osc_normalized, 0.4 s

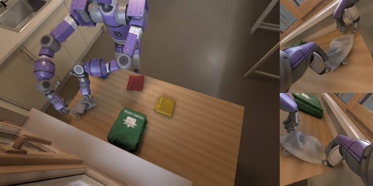R 658 -242 884, 0 1 -100, 72 69 0, 26, tips 15 27 124, 21 67 125, 4 67 126, -12 68 121. L 537 -120 884, 0 0 -100, -96 -27 0, 24, tips 15 -27 124, 21 -67 125, 4 -66 125, -13 -67 122. Base. Camera 887 414 1816, -41 -16 -90, -20 98 -8

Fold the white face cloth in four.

[0.004, -0.005, -0.036, 0.000, 0.000, 0.000, 0.45, 0.000, 0.000, 0.000, 0.000, 0.000, 0.000, 0.000, 0.000, 0.000, 0.000, 0.000, 0.000, 0.000, -0.007, -0.032, 0.000, 0.000, 0.000, 0.50, 0.000, 0.000, 0.000, 0.000, 0.000, 0.000, 0.000, 0.000, 0.000, 0.000, 0.000, 0.000, 0.000, 0.000, 0.000]
